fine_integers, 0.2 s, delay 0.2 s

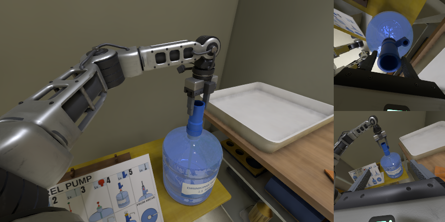R 322 -217 1153, 52 79 -33, 81 -58 -11, 110. L 531 197 1008, 0 0 -100, 94 -33 0, 66. Base. Head 34 32. Camera 114 51 1266, 70 48 -53, 57 -82 0
32160,-21673,115312,-19587,-9165,-13085,11000,53063,19727,100787,-25639,-18106,41,6568,0,0,0,6017,5615

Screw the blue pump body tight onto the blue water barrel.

32150,-21670,115317,-19587,-9166,-13086,11000,53046,19733,100782,-18320,-25499,40,6568,1,-1,5,5994,5611
